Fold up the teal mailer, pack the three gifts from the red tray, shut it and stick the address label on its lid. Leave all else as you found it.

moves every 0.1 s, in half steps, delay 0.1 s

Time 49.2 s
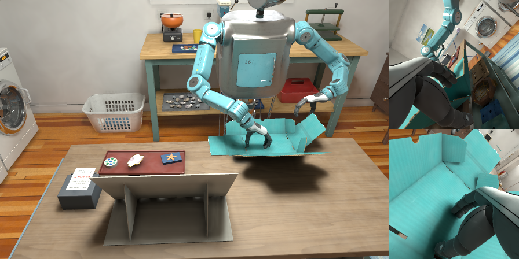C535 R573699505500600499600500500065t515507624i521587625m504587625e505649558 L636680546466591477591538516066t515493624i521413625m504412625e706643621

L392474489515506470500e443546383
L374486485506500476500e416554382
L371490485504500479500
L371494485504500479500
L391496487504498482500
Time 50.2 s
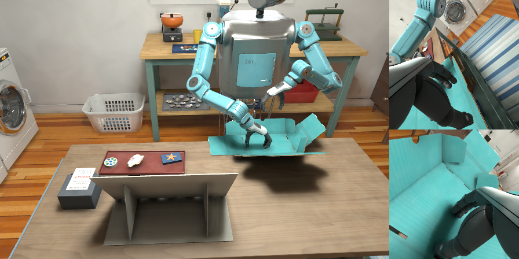C535 R573699505501600499600499500065t515507624i521587625m504587625e505649558 L596671543500600493599501515065t515493624i521413625m504413625e676654577

R493432507506508500500t500500501
R486404512511530494500m501500500
R471414522522552491500t500499500m501496499 L501500493500502497500
R463440528529566489500m501495499 L513508452507502484500
R458460529529572487500 L525516407511500471500
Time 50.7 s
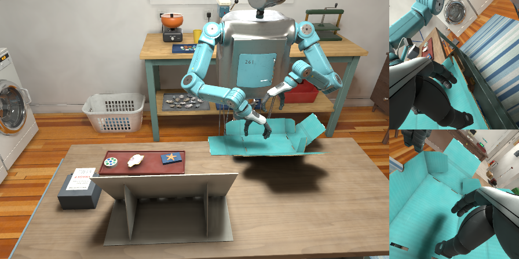C535 R569683509504600508598498479067t515507625i521587625m504591626e497647560 L596671543501600493599500514065t515493624i521413625m504413625e676654577

R454474534528572479500m500498500 L530524387513500466500
R447482541523570473500 L526534392512500470500
R442494550517566464500 L516562413507500481500
R438502554510564457500 L510590438
R438508554506560456500e420494642 L505588460499500499500
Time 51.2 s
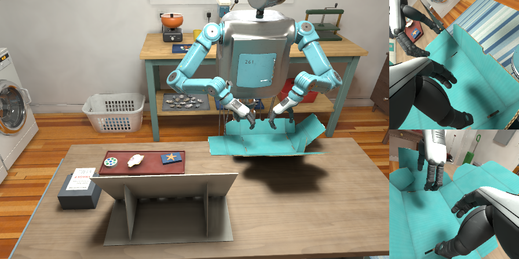C535 R557675519535592518563491423065t515507625i521587625m504587625e477651580 L603679517525597504596475512065t515493624i521413625m504413625e665645562

R442510552503556459500e437482639 L502570477
R448510552503552459500e464488640 L500554489
R449510554503552459500e495504647 L500544497
R455526548499548469500 L500536500
R475568529493538496500 L503526503i500499501
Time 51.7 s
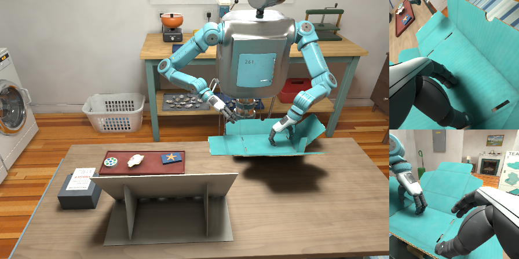C535 R544676532571570493511479403065t515507625i521587625m504587625e464650618 L604696511525597503596475512064t515493624i521414625m504414625e661648563

R496598502496528521500 Li500497501m500496500
R509582467514520535500 Li500495501
R511542442526514533500 Li500494501m500495501
R512498429522502515500 Li500493501
R517474430514492497500 Li500492501m500496501
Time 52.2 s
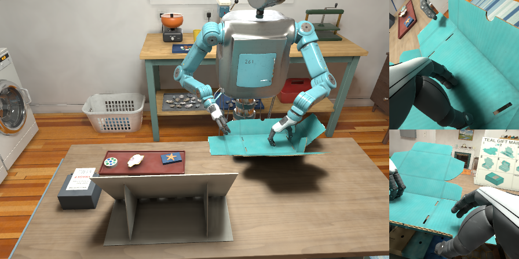C535 R541693530556580481490484402065t515507625i521587625m504587625e485666628 L603697511522597502597478512063t515493624i521417625m504415625e661649564

R529470434512486487500 Lm500496501
R548476441512480484500t501501500 Li500491500m500495501
R564488453514472485500 Li500490500
R573498470512468487500 L506524503i500489500
R576506492512466487500t503502500 Li500489500
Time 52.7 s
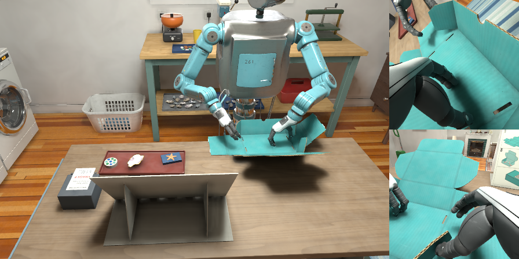C535 R552687515564576500504497400066t513506624i521587625m504587625e486667602 L603697511522597502597478512063t515493624i521417626m504414625e661649564

R575516511512464487500 Li500488499
R570526522510466493500t503502500 Li500487499
R544524520504480498500
R477498495496512504500e493504521 Li500486499m499495501
R415478480489538509500
